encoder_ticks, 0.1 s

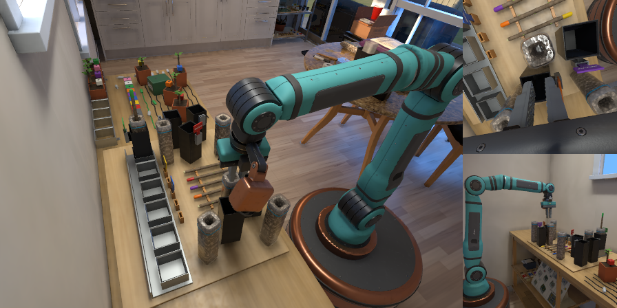R joints -20 -1 96 -8 86 -82, 621 175 1008, 4 -14 -99, -97 -23 -1, 15. Camera 696 626 1490, -9 -74 -67, -100 5 8
1816,2038,3140,1955,3021,1116,15

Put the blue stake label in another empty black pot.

1880,2079,3111,1982,2990,1024,15
